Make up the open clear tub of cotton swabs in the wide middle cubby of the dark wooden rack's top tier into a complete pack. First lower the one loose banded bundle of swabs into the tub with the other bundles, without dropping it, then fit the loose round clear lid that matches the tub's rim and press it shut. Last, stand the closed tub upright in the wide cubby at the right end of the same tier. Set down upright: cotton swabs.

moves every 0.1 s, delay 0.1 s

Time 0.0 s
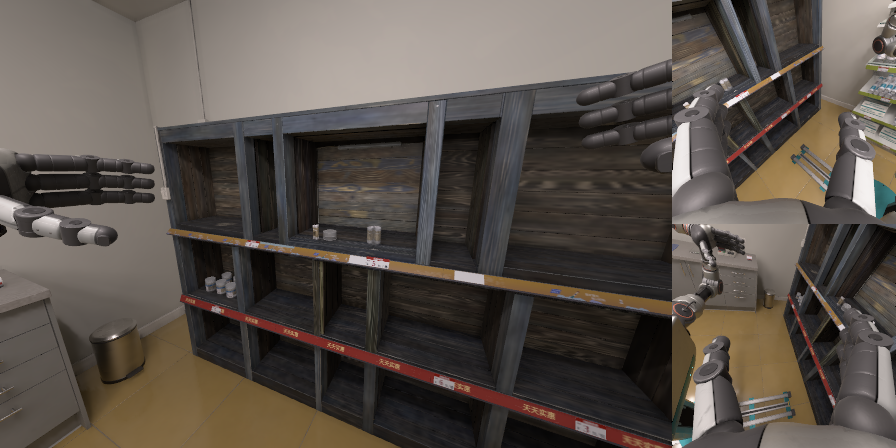C513 R555491296426530560553471579126t500425645i523574647m500574647r477574647e635552260 L434509318587519545539528412126t500576645i523426647m500426647r477426647e363576309 E523513

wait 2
L502501503499500501500
L504501507498499501500
L506502511496498502500e500494501
L508503516494496503500e499490500
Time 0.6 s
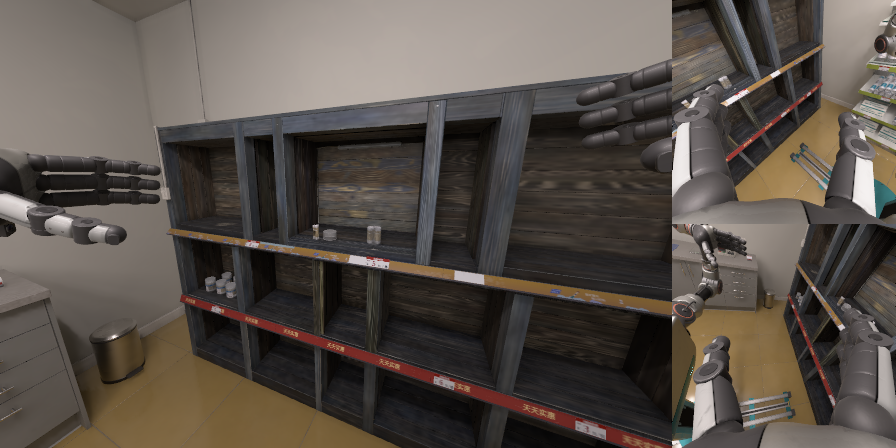C513 R555491296426530560553471579126t500425645i523574647m500574647r477574647e635552260 L435509321586523545539526412126t500576645i523426647m500426647r477426647e363575309 E523513

L509505521493495504500e497491498
L510508524492494505500e497489498
L510511528491493505500e497488497
L509514531490492505500e496489496
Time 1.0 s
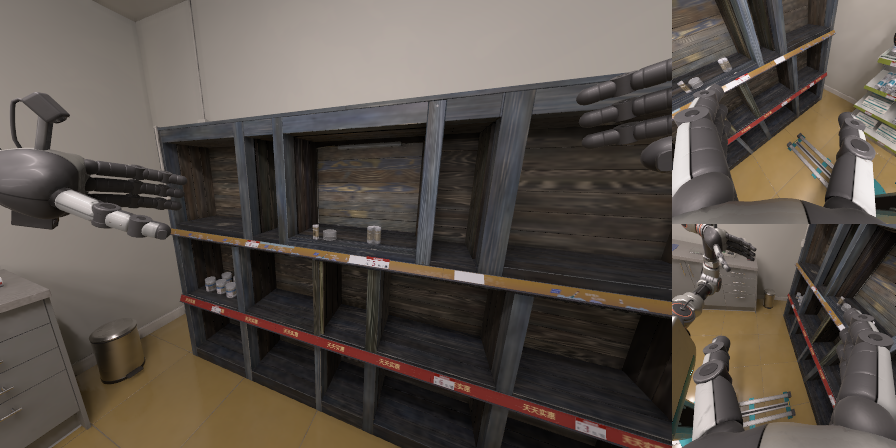C513 R555491296426530560553471579126t500425645i523574647m500574647r477574647e635551260 L439513332580535549545518413126t500576645i523426647m500426647r477426647e361569308 E523513

L506518535489490506500e496487495
Re501501499 L502523537489488507500e495487493
L498528538488486507500e495489491
Re499500500 L493532539488485507500e494488489
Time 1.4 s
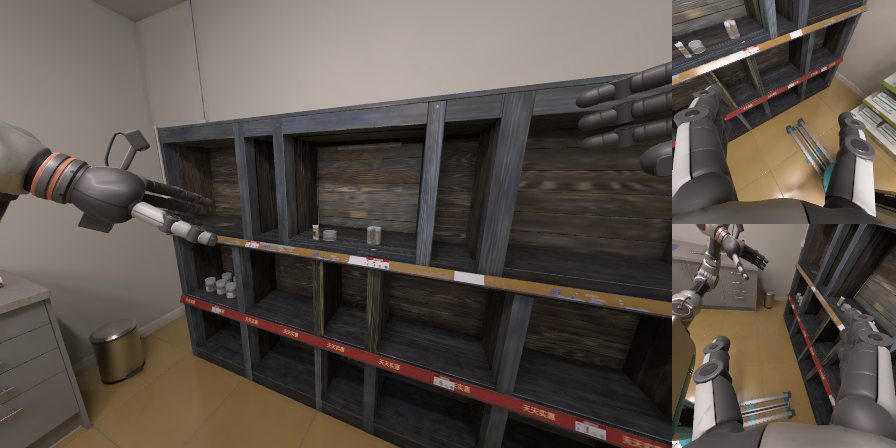C513 R555492296426529560553471579126t500425645i523574647m500574647r477574647e635552260 L440524348567551554559508419126t500576645i523426647m500426647r477426647e359564305 E523513

L487535538488484507500e495490488
L480539537487484507500e494492486
L475543535487483507500e492493484
L470546531488482506500e491493483
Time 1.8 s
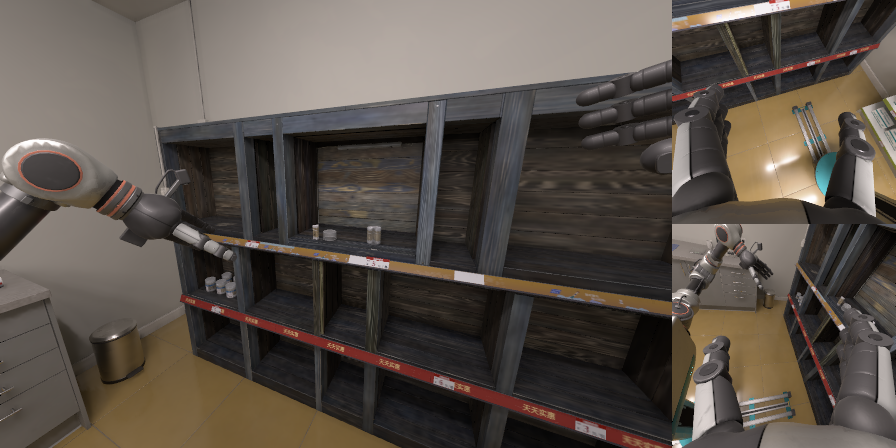C513 R555491296426529560553471579126t500425645i523574647m500574647r477574647e635552260 L432541365547568556576501435126t500576645i523426647m500426647r477426647e356560299 E523513

Re500500500 L466547525489483506500e493497484
Re501500499 L463547521489483506500e493500485
L462546516489484506500e493500487
L463546511490485505500e493502486
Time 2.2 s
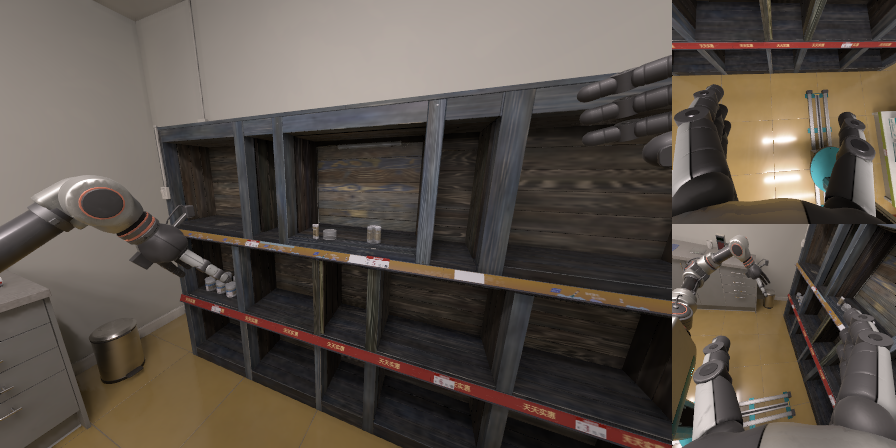C513 R555491296426530560553471579126t500425645i523574647m500574647r477574647e635551260 L416561375527581552590498456126t500576645i523426647m500426647r477426647e353559292 E523513

L464544507491486504500e495503488
L468540504491488504500e495505489
L472535501493490504500e496505491
L477529499494492503500e497504492
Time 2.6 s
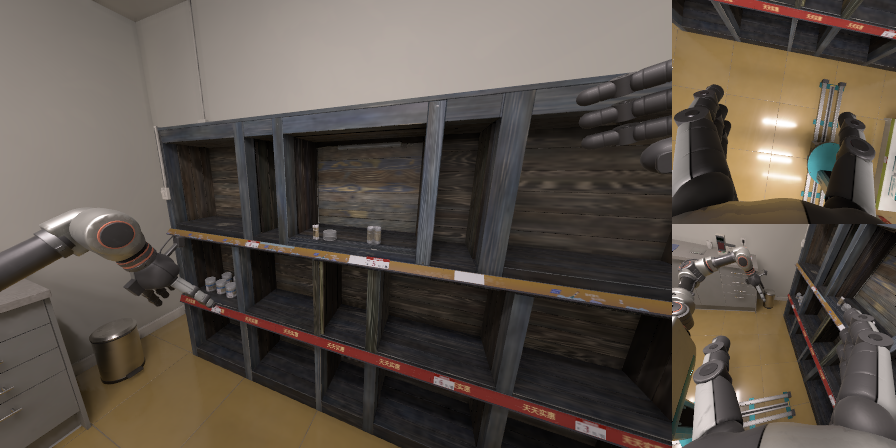C513 R555491296426529560553471579126t500425645i523574647m500574647r477574647e635551260 L401580377514588546596499473126t500576645i523426647m500426647r477426647e351561287 E523513

L482522499495494502500e498502494
L487516499496496502500e498502496
L493509499498497501500
hold
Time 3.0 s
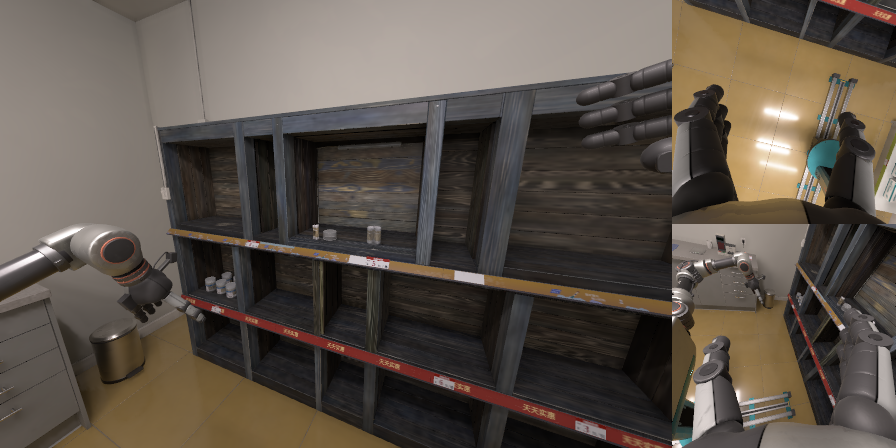C513 R555491296426530560553471579126t500425645i523574647m500574647r477574647e635551260 L395587376509591541598500480126t500576645i523426647m500426647r477426647e350562285 E523513

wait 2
L500500500
hold
R500497500 L500497500
R500492500e498493502 L500492500e500493500
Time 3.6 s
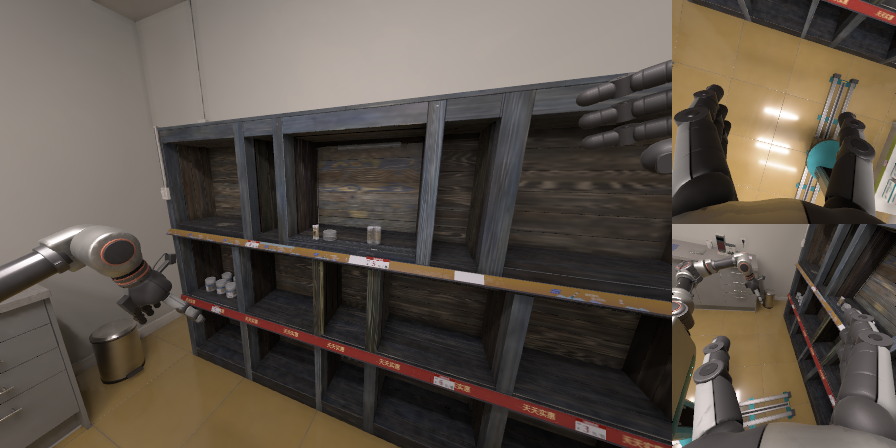C513 R555491296426530560553471579126t500425645i523574647m500574647r477574647e635551260 L395587376508591541598500480126t500576645i523426647m500426647r477426647e350562285 E523513

R500487500e499488502 L500487500e500487500
R500482500e500482501 L500482499e500482500
R500478500e500478500 L500478499e500478500
R500474499e499475500 L500475500e500478501
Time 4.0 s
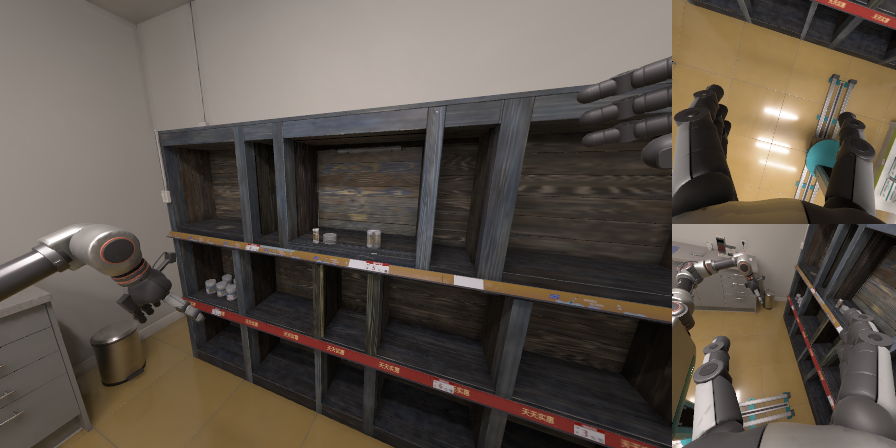C513 R555490296426529560553471579126t500425645i523574647m500574647r477574647e635551260 L395587376508591541598500480126t500576645i523426647m500426647r477426647e350562285 E523513

R500476500e499477500 L500476500e501480502
R500482501e500482500 L500481500e500482501
R500482500e500482500 L500482501e500482500
R500483500e500483500 L500483501e500482500
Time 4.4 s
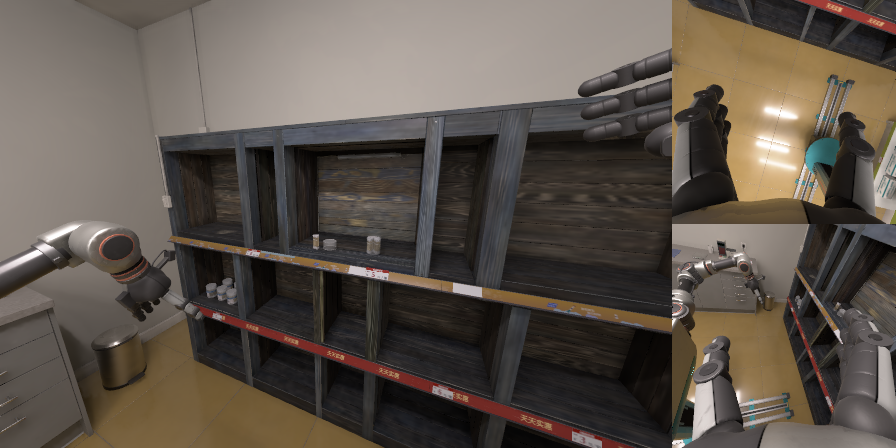C513 R555489296426530560553471579126t500425645i523574647m500574647r477574647e635550260 L395585376508591541598500480126t500576645i523426647m500426647r477426647e351562285 E523513

R500484500e500484500 L500484500e500483500
R500483500e500483500 L500483500e500484500
R500484500e500484500 L500484500e499483500
R500484500e500484500 L500484500e500482499
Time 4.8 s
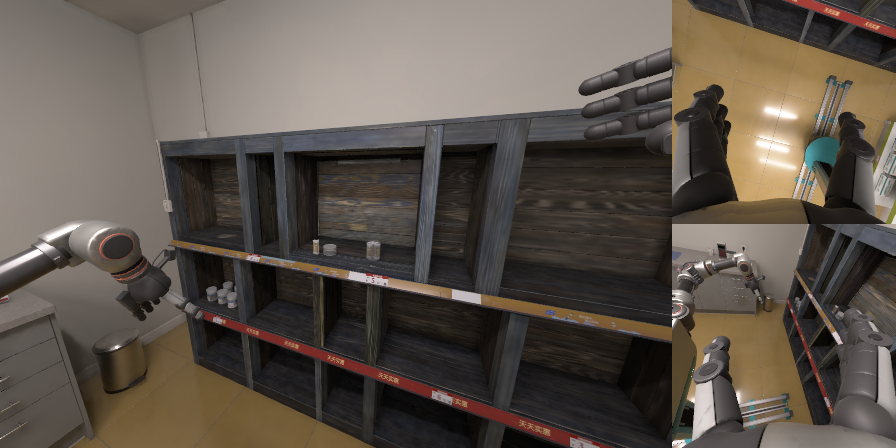C513 R555489296426530560553471579126t500425645i523574647m500574647r477574647e635550260 L395585376508591541598500480126t500576645i523426647m500426647r477426647e351562285 E523513

R500485500e500484500 L500485500e500484499
R500484500e500484500 L500484500e500484500
R500483500e500483500 L500482500e500484500
R500483500e500483500 L500483500e500484500
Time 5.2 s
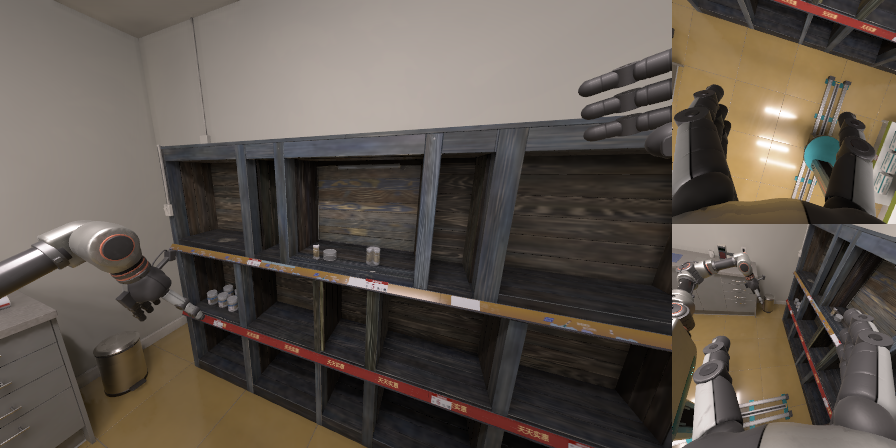C513 R555489296426530560553471579126t500425645i523574647m500574647r477574647e635550260 L395585376508591541598500480126t500576645i523426647m500426647r477426647e350561285 E523513

R500483500e500483500 L500483500e500483500
R500484500e500483500 L500484500e500482499
R500483500e500483500 L500483500e500483499
R500484500e500484500 L500484500e500484500
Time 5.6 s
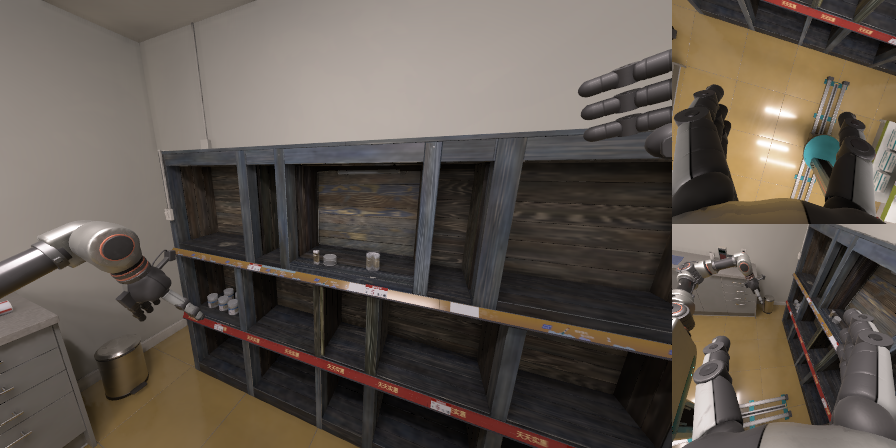C513 R555489296426530560553471579126t500425645i523574647m500574647r477574647e635550260 L395585376508591541598500480126t500576645i523426647m500426647r477426647e350561285 E523513

R500484500e500484500 L500484500e500484500
R500483500e500483500 L500483500e500483500
R500483500e500483500 L500483500e500483500
R500484500e500484500 L500484500e500483500
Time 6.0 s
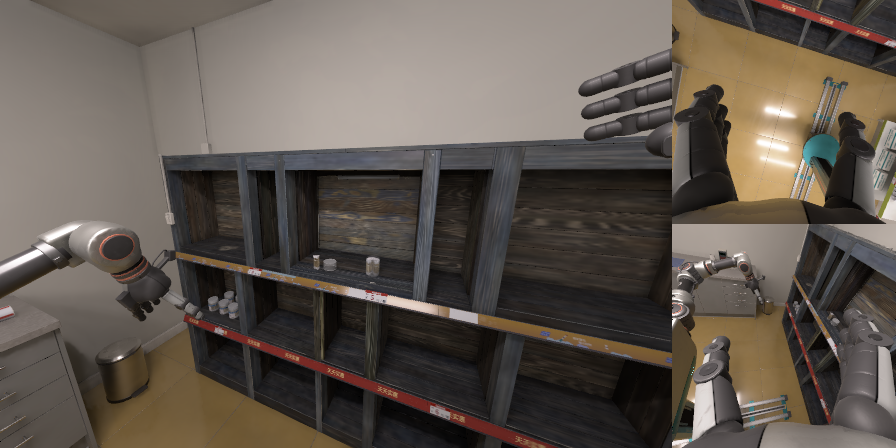C513 R555489296426530560553471579126t500425645i523574647m500574647r477574647e635550260 L395585376508591541598500480126t500576645i523426647m500426647r477426647e350561285 E523513

R500487500e501487500 L500487500e500484499
R500492500e502491499 L500492500e499486498
hold
R500500500
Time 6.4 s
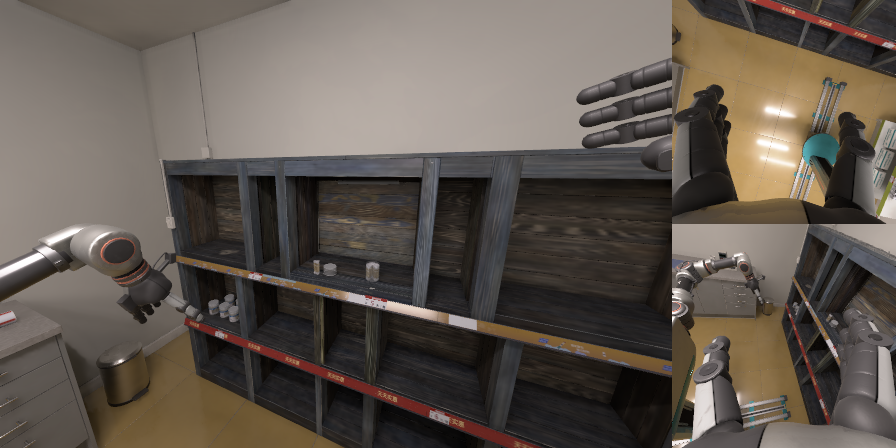C513 R555491296426530560553471579126t500425645i523574647m500574647r477574647e635552260 L395587376508591541598500481126t500576645i523426647m500426647r477426647e350562285 E523513

hold
hold
hold
B501500500
B506500499
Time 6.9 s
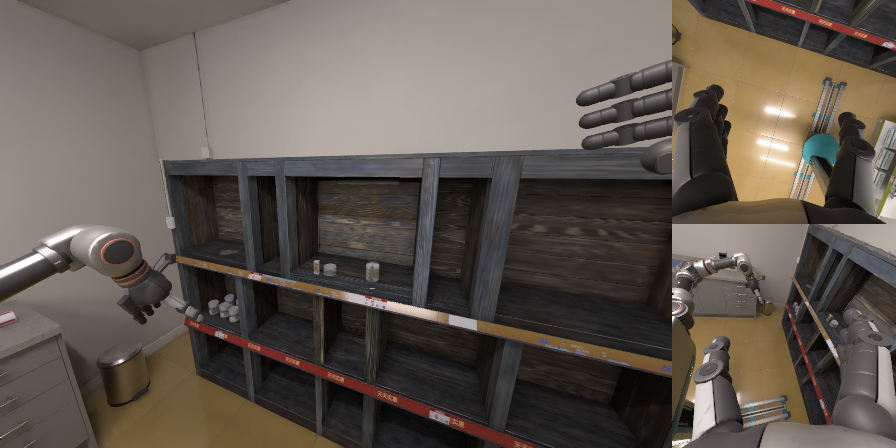C513 R555491296426530560553471579126t500425645i523574647m500574647r477574647e635552260 L395587376508591541598500480126t500576645i523426647m500426647r477426647e350562285 E523513

L500500500 B514500498
B522500498
B530500497
B537500496
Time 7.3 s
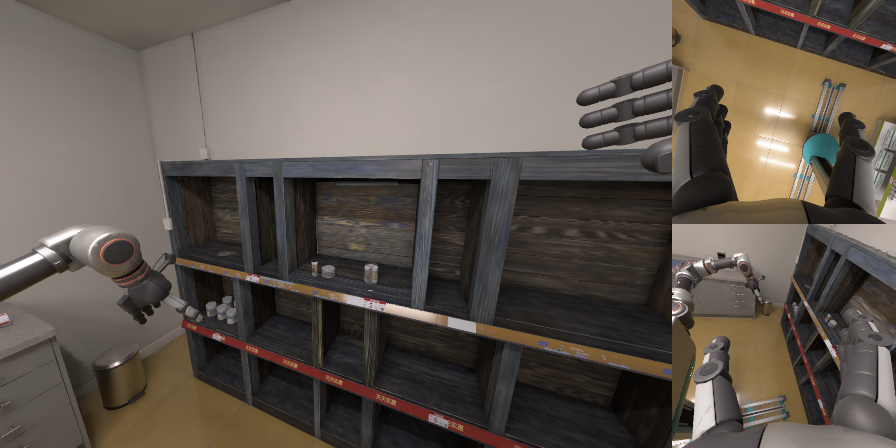C513 R555491296426529561553471579126t500425645i523574647m500574647r477574647e636552263 L395587376509590542598500480126t500576645i523426647m500426647r477426647e352562288 E523513

B543500495
B549501494
B555501494
B560501493
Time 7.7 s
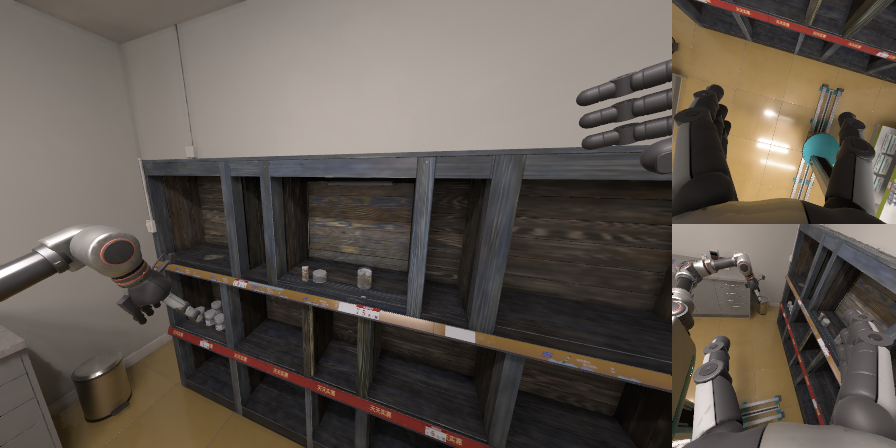C513 R555491296426529561553471579126t500425645i523574647m500574647r477574647e637552263 L395587376508591542598500480126t500576645i523426647m500426647r477426647e352562288 E523513

B564501493
B566501492
B568503492
B570503492
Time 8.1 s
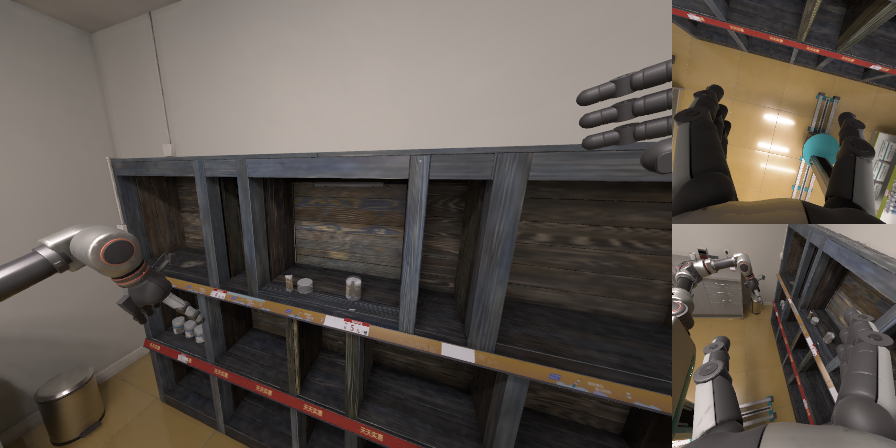C513 R555491296426530560553471579126t500425645i523574647m500574647r477574647e636552263 L395587376508591541598500480126t500576645i523426647m500426647r477426647e351562288 E523513

B570503492
B569504492
B567504492
B565504493
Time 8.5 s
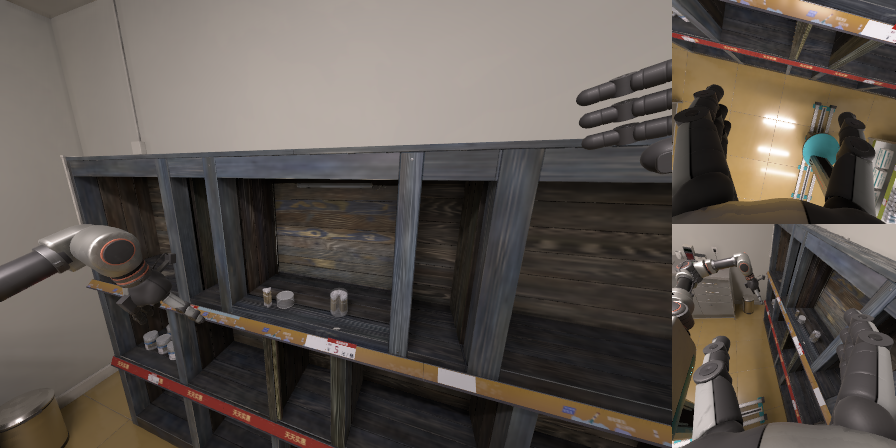C513 R555491296426530560553471579126t500425645i523574647m500574647r477574647e637552263 L395587376508591541598500480126t500576645i523426647m500426647r477426647e352562288 E523513

B562504493
B557505493
B552505494
B546503495
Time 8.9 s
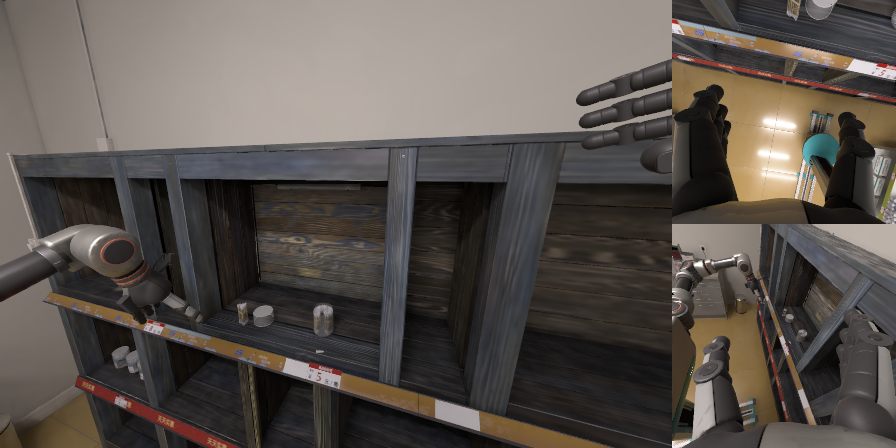C513 R555491296426530560553471580126t500425645i523574647m500574647r477574647e636551262 L395587376508591541598500480126t500576645i523426647m500426647r477426647e351562287 E523513

B540503496
B533504496
B526503497
B518501498
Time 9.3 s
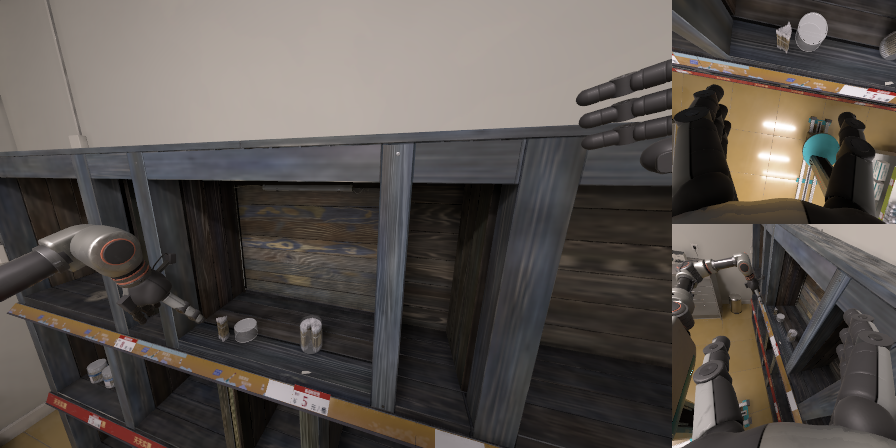C513 R555491296426530560553471580126t500425645i523574647m500574647r477574647e635551260 L395587376508591541598500480126t500576645i523426647m500426647r477426647e350562285 E523513

B510501499
hold
hold
hold
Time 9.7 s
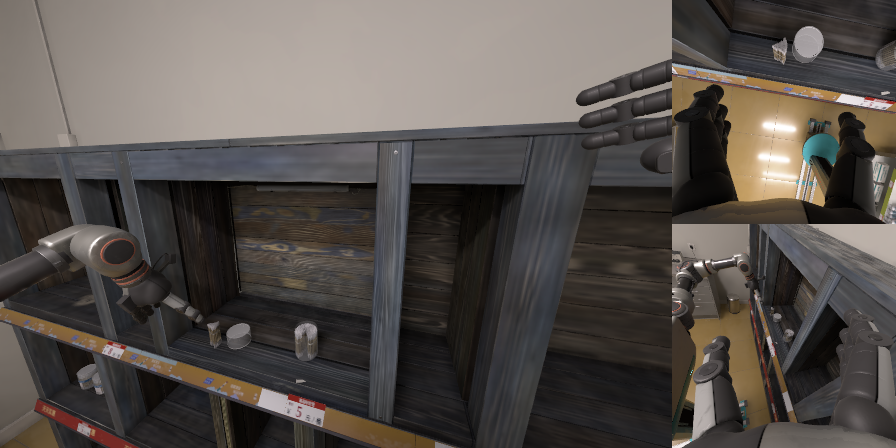C513 R555491296426530560553471580126t500425645i523574647m500574647r477574647e635551259 L395587376508591541598500480126t500576645i523426647m500426647r477426647e350562284 E523513

hold
hold
hold
hold
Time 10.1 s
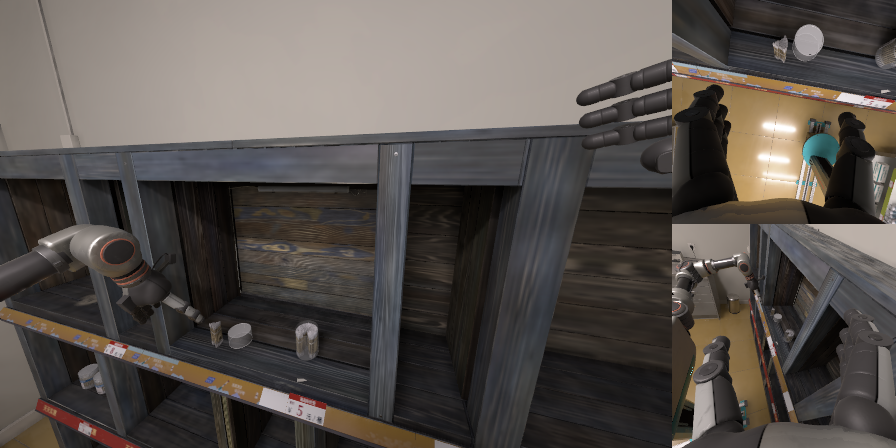C513 R555491296426529560553471579126t500425645i523574647m500574647r477574647e635552260 L395587376508591541598500480126t500576645i523426647m500426647r477426647e350562284 E523513

hold
hold
L500506510500499500500t500495500i500505500m500505500r500505500
L501514523500498500500t500490500i500510500m500510500r500510500
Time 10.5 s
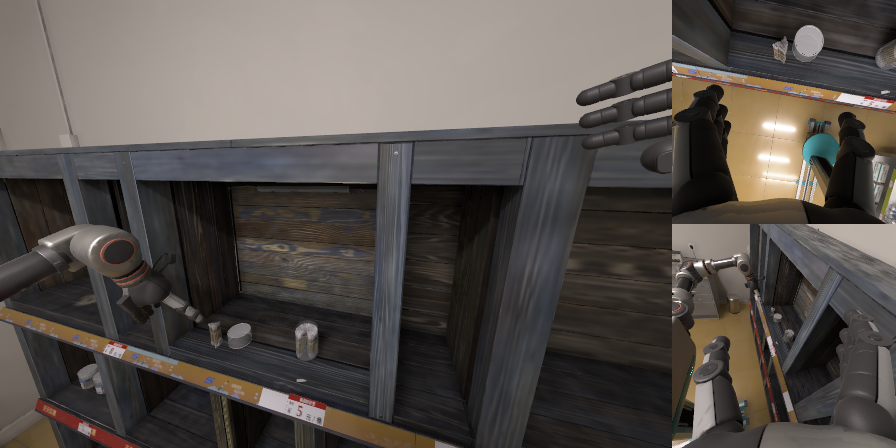C513 R555491296426529560553471579126t500425645i523574647m500574647r477574647e635552260 L395587377508591542598500481126t500576645i523426647m500426647r477426647e351562286 E523513

L502521535500496500500t500488500i500512500m500512500r500512500
L502524542500495500500t500490500i500511500m500511500r500511500
L501526544500496500500t500492500i500511500m500511500r500511500
L501524541501496500500t500494500i500510500m500510500r500510500
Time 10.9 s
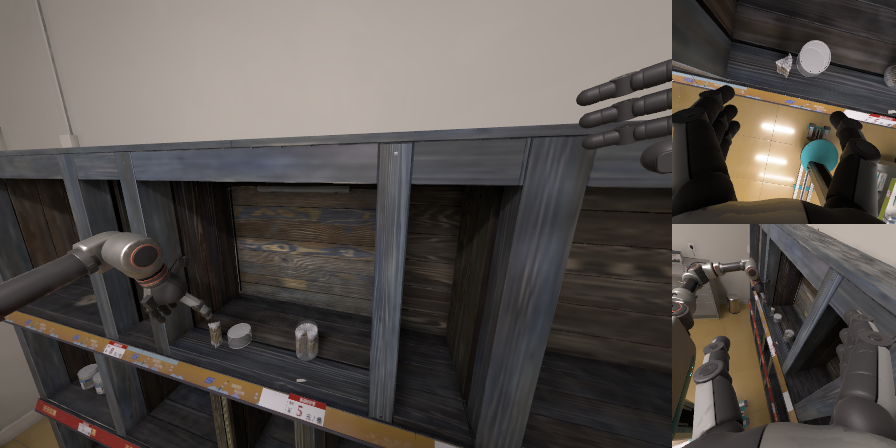C513 R555491296426530560553471579126t500425645i523574647m500574647r477574647e635551260 L396597392506591541599499486105t500563645i523440647m500440647r477440647e356563298 E523513

L501518531501496501500t500494500i500504500m500504500r500504500
L501512521t500493500i500503500m500503500r500503500
L501506511501499500500t500501500i500502500m500502500r500502500
L500502503t500489501i500509500m500509500r500509500
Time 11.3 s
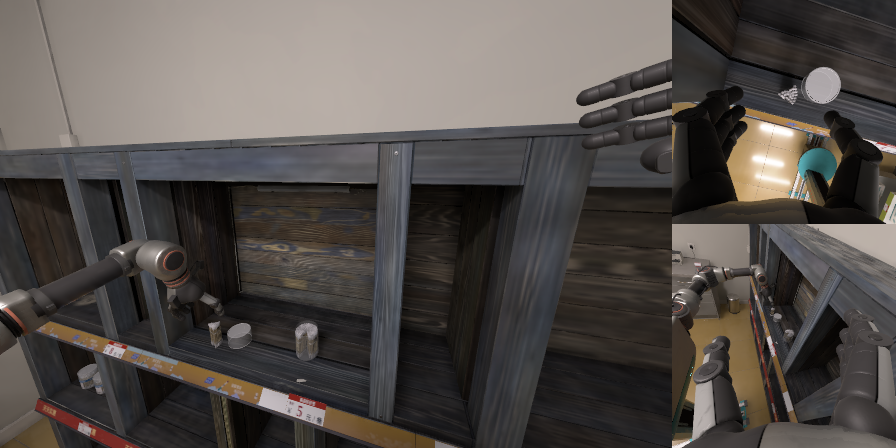C513 R555491296426530560553471579126t500425645i523574647m500574647r477574647e635551260 L396604404504591541600500490091t500556646i523447647m500447647r477447647e360565306 E523513

Lt500499499i500501500m500501500r500501500
Lt500492500i500503500m500503500r500503500
Lt500501499i500497500m500497500r500497500
hold
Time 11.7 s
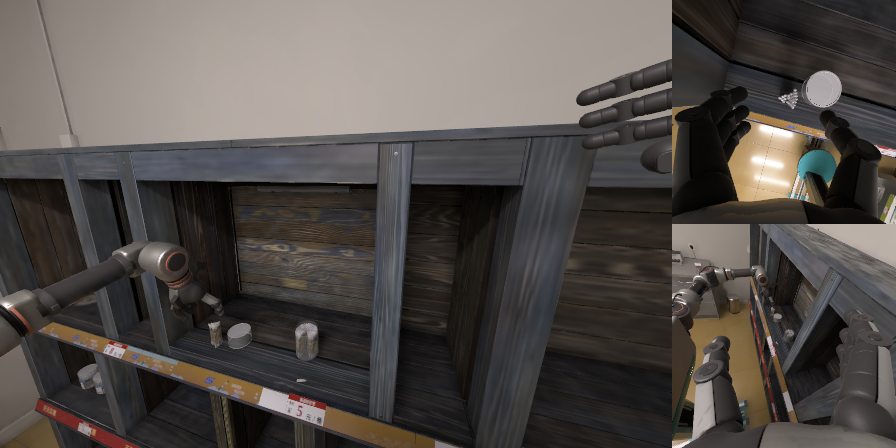C513 R555491296426530560553471579126t500425645i523574647m500574647r477574647e635552260 L396604405504591542600500491083t500552646i523451647m500451647r477451647e360565306 E523513

hold
hold
hold
L500501501496492500500t500495500i500502500m500502500r500502500
L501502503492484499500t500490500i500508500m500508500r500508500
